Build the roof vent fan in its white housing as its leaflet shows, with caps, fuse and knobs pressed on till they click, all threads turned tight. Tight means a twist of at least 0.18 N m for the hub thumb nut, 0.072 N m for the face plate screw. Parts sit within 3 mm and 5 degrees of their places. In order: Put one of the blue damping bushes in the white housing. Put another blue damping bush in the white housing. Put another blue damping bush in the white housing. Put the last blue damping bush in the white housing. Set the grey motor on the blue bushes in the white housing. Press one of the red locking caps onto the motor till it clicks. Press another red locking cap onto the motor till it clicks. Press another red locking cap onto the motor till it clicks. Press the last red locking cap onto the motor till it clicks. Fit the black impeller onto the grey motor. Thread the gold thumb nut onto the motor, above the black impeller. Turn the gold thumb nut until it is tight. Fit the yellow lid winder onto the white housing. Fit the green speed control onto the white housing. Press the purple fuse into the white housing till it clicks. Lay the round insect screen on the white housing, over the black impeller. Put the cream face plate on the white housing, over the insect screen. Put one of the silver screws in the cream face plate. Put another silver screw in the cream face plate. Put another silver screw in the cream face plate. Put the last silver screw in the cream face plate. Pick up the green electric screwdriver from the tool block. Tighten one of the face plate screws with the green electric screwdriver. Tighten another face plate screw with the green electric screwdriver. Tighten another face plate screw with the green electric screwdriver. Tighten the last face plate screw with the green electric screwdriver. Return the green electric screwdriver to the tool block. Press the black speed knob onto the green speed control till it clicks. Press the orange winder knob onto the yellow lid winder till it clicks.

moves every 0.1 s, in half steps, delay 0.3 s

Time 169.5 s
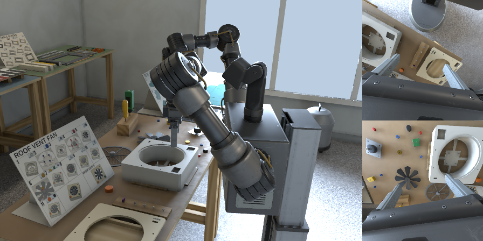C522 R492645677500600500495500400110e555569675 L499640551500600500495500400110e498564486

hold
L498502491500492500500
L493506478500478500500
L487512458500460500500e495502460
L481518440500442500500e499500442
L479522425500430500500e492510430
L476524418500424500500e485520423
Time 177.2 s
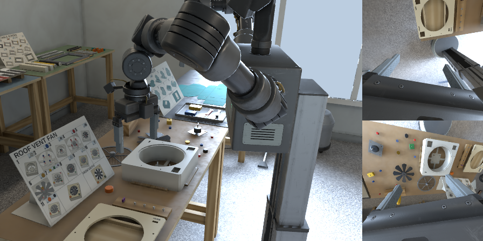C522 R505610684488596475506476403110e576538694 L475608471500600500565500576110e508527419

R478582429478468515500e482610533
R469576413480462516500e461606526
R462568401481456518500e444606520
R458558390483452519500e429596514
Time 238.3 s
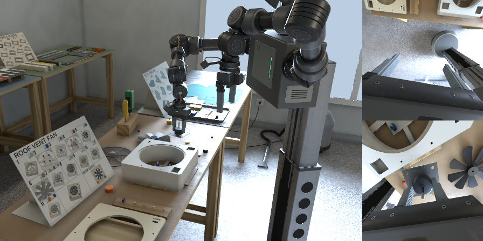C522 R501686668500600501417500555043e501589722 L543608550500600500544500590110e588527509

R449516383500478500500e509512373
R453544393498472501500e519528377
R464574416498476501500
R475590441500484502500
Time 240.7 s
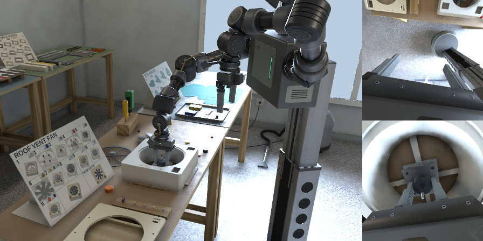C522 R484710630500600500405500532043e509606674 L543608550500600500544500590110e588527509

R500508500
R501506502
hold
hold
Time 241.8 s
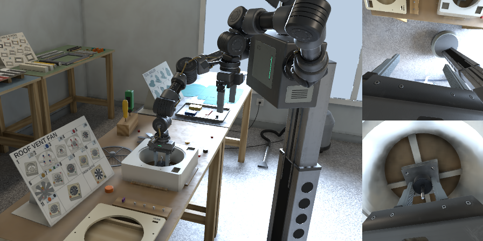C522 R484713630500600500405500532048e511608673 L543608550500600500544500590110e588527509

R500478500
R501458502
R509436514500496500500
R519422531500490500474
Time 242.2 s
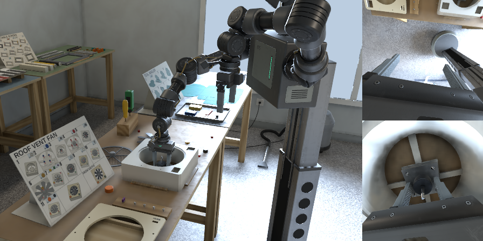C522 R484711630500600500405500532056e510607673 L543608550500600500544500590110e588527509

R536424556500484500500
R554438574500482498500
R572456589500482498500
R581472591500482498500
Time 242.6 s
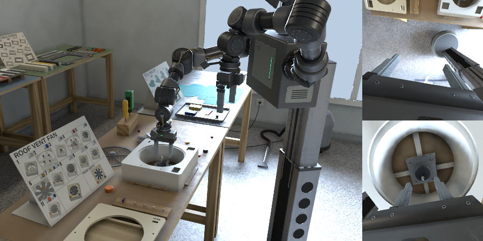C522 R488697635499600500403499526051e503596685 L543608550500600500544500590110e588527509

R588490588500482498500
R593504585500480498500
R597526578500472498500e502514554
R595544567500462498500e506532536
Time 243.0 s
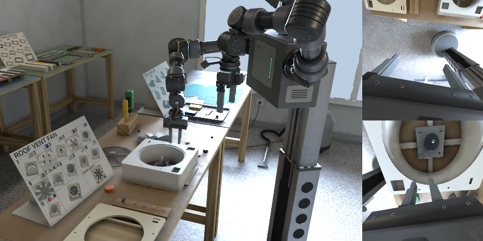C522 R504690653499600500401499513030e500590705 L543608550500600500544500590110e588527509

R587560549500452498500
R576568534500448498500
R556560517502456499500
R535544508502466500500
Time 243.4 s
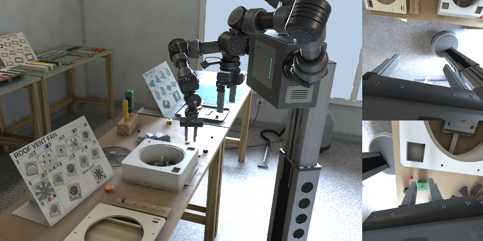C522 R522698667500600500401500487030e501597714 L543608550500600500544500590110e588527509

R516524502500482500500
hold
hold
hold
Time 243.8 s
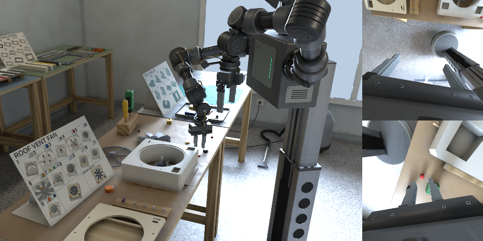C522 R531708669500600500407500463030e503605713 L543608550500600500544500590110e588527509

R498514500
R498528500
R498536500
R500536500
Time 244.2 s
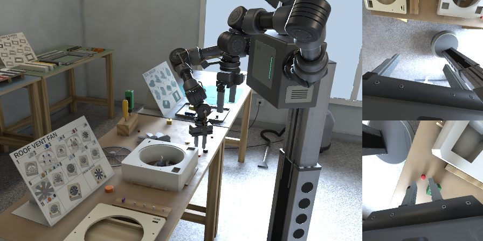C522 R531709669500600500407500464030e503606713 L543608550500600500544500590110e588527509

R500530500
R500524500
R500514500
hold
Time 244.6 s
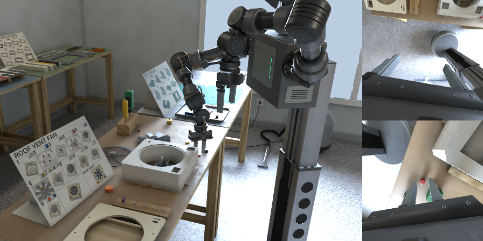C522 R530716669500600500407501464030e505611713 L543608550500600500544500590110e588527509

hold
R500498500500500500470
hold
hold
hold
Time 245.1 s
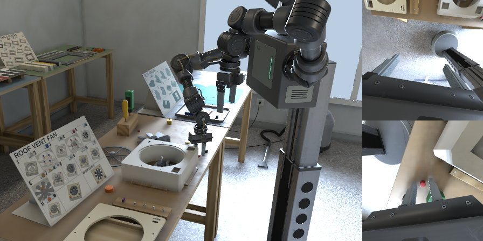C522 R530718669500600500407500464030e505613713 L543608550500600500544500590110e588527509

hold
hold
hold
hold
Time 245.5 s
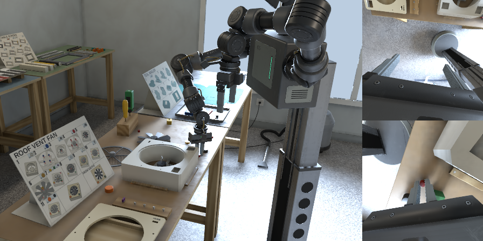C522 R530718669500600500407500464013e505613713 L543608550500600500544500590110e588527509

R498480500
R494456499498502500500
R477428495500506500500
R458412488500512500500e480422499
R438406473500516500500e479412491
R426414458500516500500
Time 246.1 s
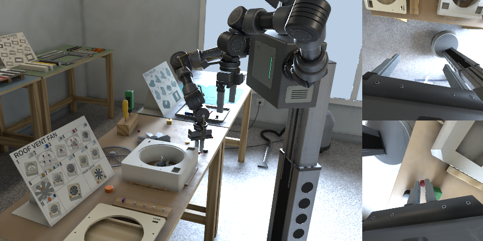C522 R529710669500600500406500465013e503607714 L543608550500600500544500590110e588527509

R415434443500512500500
R409454431500510500500
R405482424
R403506424500504500500
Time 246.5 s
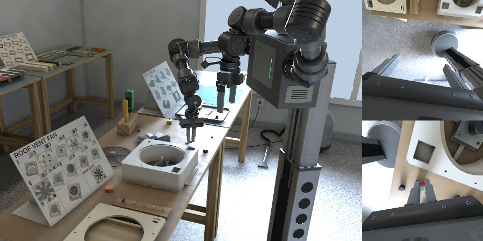C522 R514692661500600499403500475013e500591711 L543608550500600500544500590110e588527509

R402532434
R404550445500502502500
R416560462
R432560474
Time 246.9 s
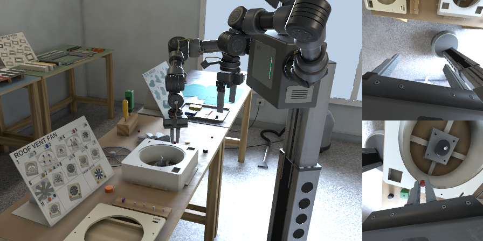C522 R494692646501600500402501479013e500590697 L543608550500600500544500590110e588527509

R460556487
R482548496
R496530501500500502500
hold
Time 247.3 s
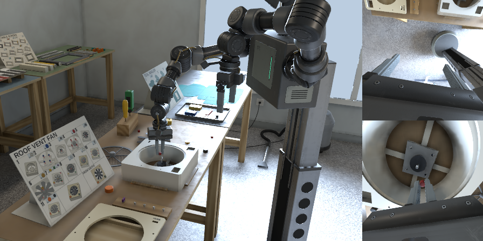C522 R480704639501600500402501479013e504600684 L543608550500600500544500590110e588527509

hold
hold
hold
R500504500
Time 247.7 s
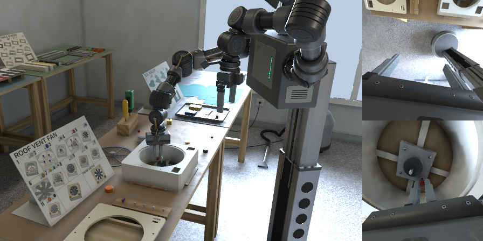C522 R479708639500600499402500479013e505603683 L543608550500600500544500590110e588527509

R502508500
R501510502
R500510502
R500510502
R500510500
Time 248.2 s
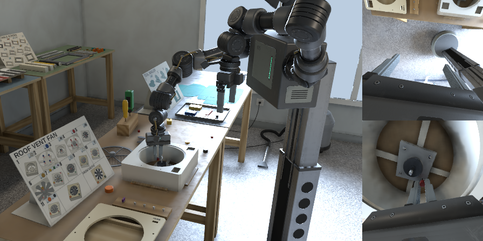C522 R480709639500600499402500479013e506603683 L543608550500600500544500590110e588527509

R500510500
R500510500
R500510500
R500510500
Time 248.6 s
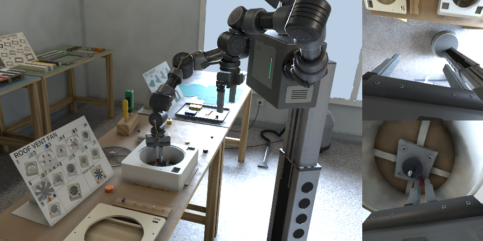C522 R479711640500600499402500479013e506605682 L543608550500600500544500590110e588527509

R500508500
R500500500
hold
hold
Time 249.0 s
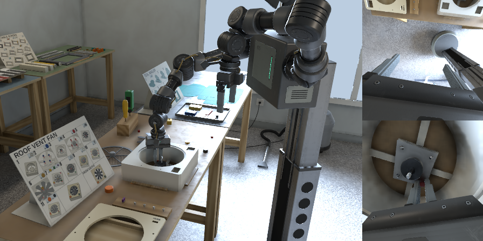C522 R479713640500600500402500479013e507606681 L543608550500600500544500590110e588527509

hold
hold
hold
R500502500
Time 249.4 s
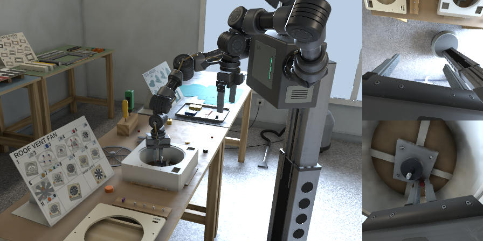C522 R479713640500600499402500479013e507606681 L543608550500600500544500590110e588527509

R500510500
R500518500
R502518500
hold
R500508500
R500498500
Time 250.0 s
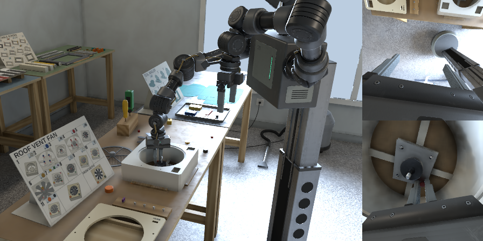C522 R479713640500600500402500479013e507607681 L543608550500600500544500590110e588527509

R500496500
hold
hold
R500496500500500502511
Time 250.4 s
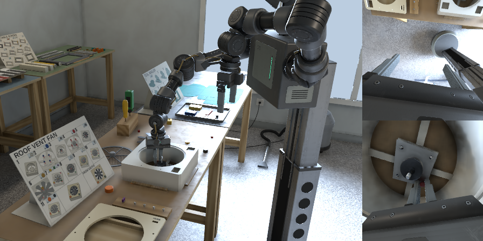C522 R479713640500600500402500479013e507606681 L543608550500600500544500590110e588527509

hold
hold
hold
R502496500
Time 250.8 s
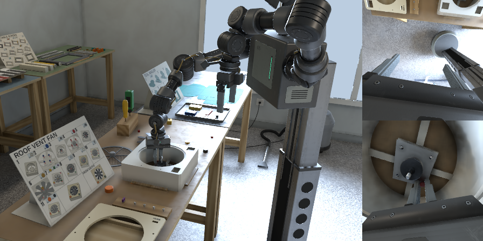C522 R479713640499600499402499479013e507606682 L543608550500600500544500590110e588527509

R503478503500502498500
R504456507500504500506
R516430520500508500500
R530416538500514500500
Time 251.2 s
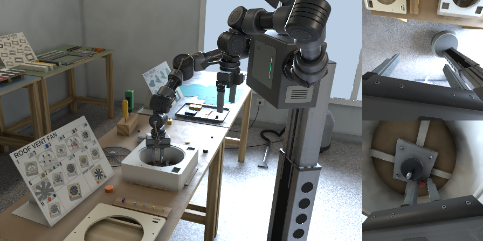C522 R480712640500600499402499479024e506605682 L543608550500600500544500590110e588527509

R549420563500522498500
R565434583500530498500
R576456596500536498500
R581478603500540498500
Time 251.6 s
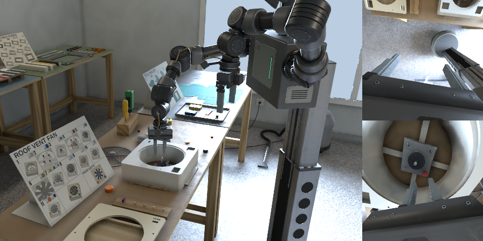C522 R484697645499600499401499487030e501593697 L543608550500600500544500590110e588527509

R581500603500542498500
R581516601500544498500
R583530602502542499500e522528591
R582538599502540499500e525528586
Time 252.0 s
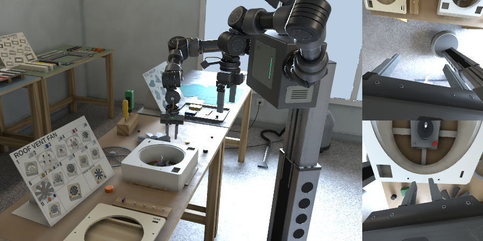C522 R499689664499600499401499513030e501591720 L543608550500600500544500590110e588527509

R582542597500538498500
R580540597500536500500
R582536597500532500500
R583534600500530498500
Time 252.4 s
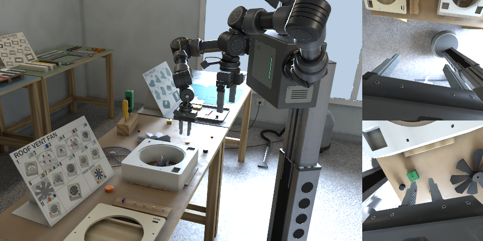C522 R515696685499600500409499541030e506597739 L543608550500600500544500590110e588527509

R582528597500528498500
R582524597500526500500
R580520595500522500500e582506597
R574518587500520500500
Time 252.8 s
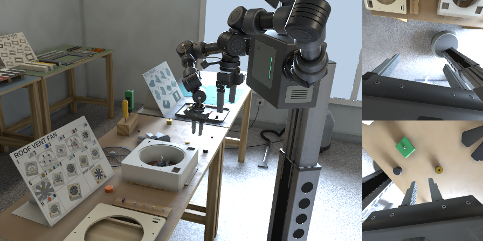C522 R532703705500600500421500561030e518604759 L543608550500600500544500590110e588527509

R560512568500516500500
R540508546500512500500
R519502523
R506500508
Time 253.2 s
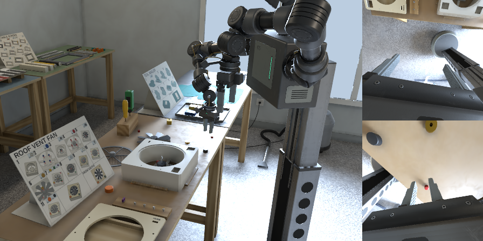C522 R548707723500600500432500573030e535605778 L543608550500600500544500590110e588527509

hold
hold
hold
R500516500
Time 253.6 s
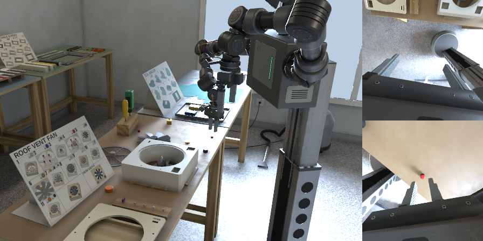C522 R552708728500600500434500575030e539604781 L543608550500600500544500590110e588527509

R499530498
R499538498
R498536500
R500532500
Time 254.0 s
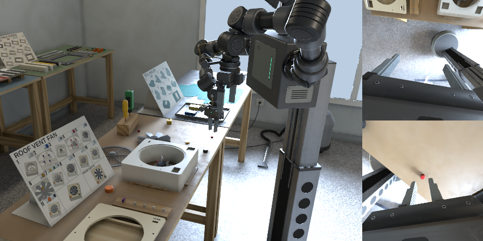C522 R552710728500600500434500575030e539606780 L543608550500600500544500590110e588527509

R500524500
R502514500
hold
hold
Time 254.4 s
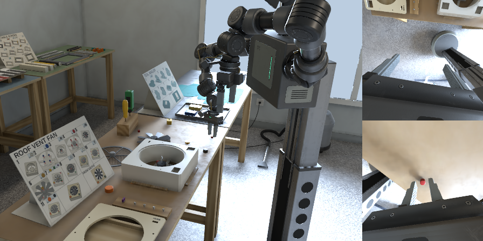C522 R551717727500600500434500575030e539610779 L543608550500600500544500590110e588527509

R500498500500500500470
hold
R500500500
hold
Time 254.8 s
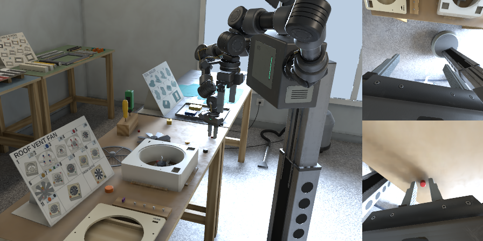C522 R552718728500600500434500575030e539610779 L543608550500600500544500590110e588527509

hold
hold
R496482493
R488462483
R471452458
